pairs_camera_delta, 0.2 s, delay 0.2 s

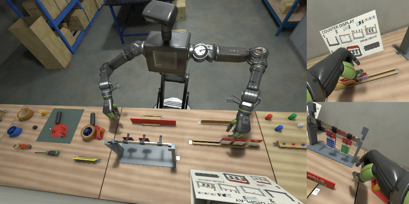R -237 98 988, 40 72 57, -14 66 -74, 10, tips 15 29 124, 15 64 126, 6 43 74, -10 40 66, -22 39 60. L 416 170 814, -23 60 77, 1 -79 62, 8, tips 15 -30 125, 15 -63 125, 7 -44 74, -10 -40 66, -22 -40 59. Base. Camera 1011, -13 -55 -83

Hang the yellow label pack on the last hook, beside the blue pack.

R: position x=+0 y=+0 z=+0 grip=-1 thumb thumb_x=+0 thumb_y=+0 thumb_z=+0 index index_x=+0 index_y=+0 index_z=+0 middle middle_x=+0 middle_y=+0 middle_z=+0 ring ring_x=+0 ring_y=+0 ring_z=-1 little little_x=+0 little_y=+0 little_z=+0 | L: position x=+97 y=+8 z=-6 rotation rx=+2.2 ry=+1.8 rz=-1.0 grip=+1 thumb thumb_x=+0 thumb_y=+0 thumb_z=+0 index index_x=-1 index_y=+0 index_z=+0 middle middle_x=+0 middle_y=+0 middle_z=+0 little little_x=+0 little_y=+0 little_z=+0 | base forward=+0 left=+0 turn_left=+0.0
